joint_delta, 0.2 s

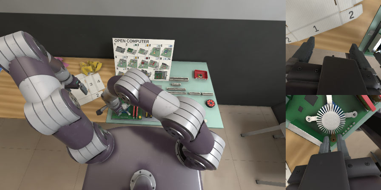R joints -59 43 31 76 1 30 97, 286 183 54, -1 0 -100, -63 -77 1, 21. L joints 37 23 30 94 0 32 -37, 369 426 152, 1 0 -100, 0 -100 0, 94. Torso joints 805. Base. Camera 8 7 807, 48 2 -88, 5 -100 0

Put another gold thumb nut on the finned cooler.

R509438497542500524471500 L500499500501500500501500 B500500500
